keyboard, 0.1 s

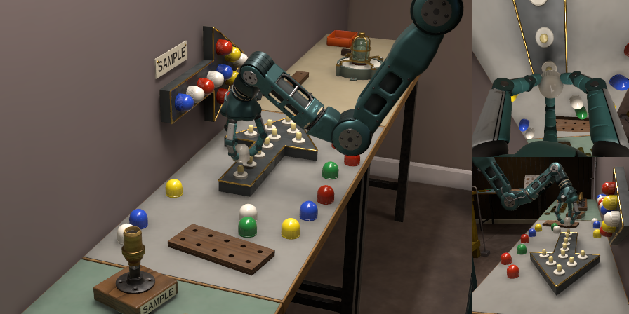R 13 779 1797, 0 100 0, 52 0 -85, 34, tips 0 -25 152, 23 13 152, -21 12 152. Base. Camera 887, 0 41 91, 100 0 0

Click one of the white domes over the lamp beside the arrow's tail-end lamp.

> d6 f1 w18 e3 x15
